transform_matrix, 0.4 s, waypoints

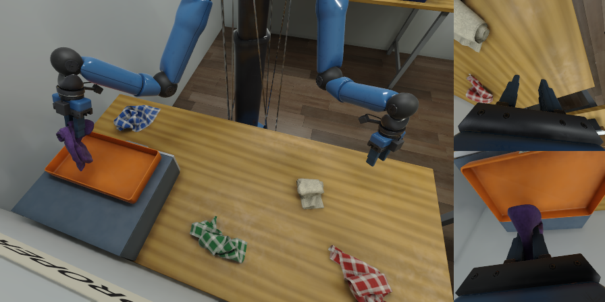R 375 -701 321, 38 -33 -86, 47 87 -13, 18. L 581 307 173, 25 5 -97, -28 96 -2, 41. Base. Camera 900 -262 885, -54 5 -84, 16 99 -4
right matrix: -0.796 0.473 0.377 0.375 0.360 0.871 -0.334 -0.701 -0.486 -0.130 -0.864 0.321; gripper: 0.018
left matrix: -0.929 -0.277 0.248 0.581 -0.273 0.961 0.049 0.307 -0.252 -0.022 -0.968 0.173; gripper: 0.041
base: 0.000 0.000 0.000

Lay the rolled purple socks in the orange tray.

right matrix: -0.844 0.468 0.261 0.333 0.446 0.883 -0.142 -0.768 -0.297 -0.003 -0.955 0.284; gripper: 0.012
left matrix: -0.928 -0.277 0.248 0.581 -0.273 0.961 0.050 0.308 -0.252 -0.022 -0.968 0.173
